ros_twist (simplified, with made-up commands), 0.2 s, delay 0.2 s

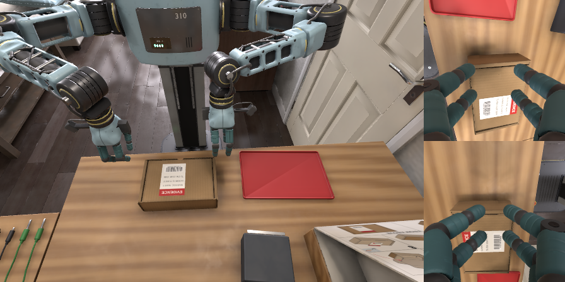R 481 -144 983, 0 1 -100, -100 2 0, 20, tips 19 -18 131, 19 18 131, -19 18 131, -19 -18 131. L 468 136 976, 26 0 -97, 97 0 26, 44, tips 19 30 131, 19 -30 131, -19 -30 131, -19 30 131. Base. Camera 836 86 1478, -61 4 -79, 6 100 0

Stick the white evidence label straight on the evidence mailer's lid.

finished: true
